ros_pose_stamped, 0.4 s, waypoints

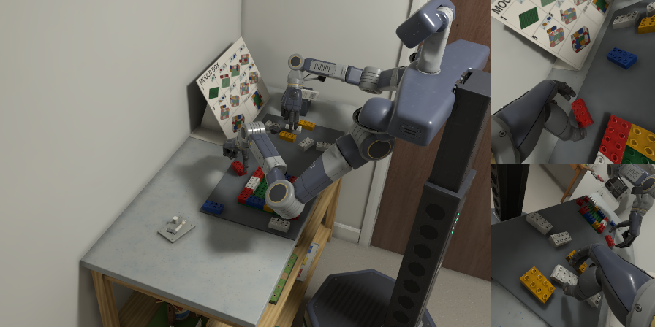R 539 -196 50, 0 0 -100, -41 91 0, 39, tips 15 20 124, 23 73 125, 6 74 125, -9 40 66, -21 39 60. L 572 143 49, 0 0 -100, -89 45 0, 72, tips 14 -3 124, 24 -90 125, 6 -90 126, -10 -40 66, -21 -39 59. Base. Camera -300 1441 1269, 43 -66 -62, -83 -56 3
right_pose: {position: {x: 0.5386, y: -0.1961, z: 0.0502}, orientation: {x: -0.210, y: 0.978, z: 0.000, w: 0.002}}
right_gripper: {position: 0.0385}
right_thumb: {thumb_x: 0.0152, thumb_y: 0.0200, thumb_z: 0.1242}
right_index: {index_x: 0.0235, index_y: 0.0735, index_z: 0.1251}
right_middle: {middle_x: 0.0062, middle_y: 0.0737, middle_z: 0.1251}
right_ring: {ring_x: -0.0095, ring_y: 0.0397, ring_z: 0.0660}
right_little: {little_x: -0.0213, little_y: 0.0387, little_z: 0.0595}
left_pose: {position: {x: 0.5721, y: 0.1430, z: 0.0488}, orientation: {x: 0.525, y: -0.851, z: -0.002, w: 0.001}}
left_gripper: {position: 0.0718}
left_thumb: {thumb_x: 0.0144, thumb_y: -0.0031, thumb_z: 0.1242}
left_index: {index_x: 0.0239, index_y: -0.0895, index_z: 0.1251}
left_middle: {middle_x: 0.0063, middle_y: -0.0902, middle_z: 0.1258}
left_ring: {ring_x: -0.0099, ring_y: -0.0401, ring_z: 0.0660}
left_little: {little_x: -0.0212, little_y: -0.0395, little_z: 0.0591}
base: {forward: 0.0000, left: 0.0000, turn_left: 0.000}

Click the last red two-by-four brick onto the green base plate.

right_pose: {position: {x: 0.5387, y: -0.1963, z: 0.0501}, orientation: {x: -0.210, y: 0.978, z: 0.001, w: 0.002}}
right_gripper: {position: 0.0386}
right_thumb: {thumb_x: 0.0153, thumb_y: 0.0200, thumb_z: 0.1242}
right_index: {index_x: 0.0235, index_y: 0.0736, index_z: 0.1251}
right_middle: {middle_x: 0.0061, middle_y: 0.0738, middle_z: 0.1251}
right_ring: {ring_x: -0.0095, ring_y: 0.0397, ring_z: 0.0661}
right_little: {little_x: -0.0209, little_y: 0.0388, little_z: 0.0590}
left_pose: {position: {x: 0.5713, y: 0.1421, z: 0.0431}, orientation: {x: 0.525, y: -0.851, z: 0.000, w: -0.003}}
left_gripper: {position: 0.0716}
left_thumb: {thumb_x: 0.0145, thumb_y: -0.0034, thumb_z: 0.1243}
left_middle: {middle_x: 0.0063, middle_y: -0.0901, middle_z: 0.1258}
left_ring: {ring_x: -0.0099, ring_y: -0.0400, ring_z: 0.0652}
left_little: {little_x: -0.0209, little_y: -0.0394, little_z: 0.0592}
base: {forward: -0.0001, left: 0.0000, turn_left: 0.000}
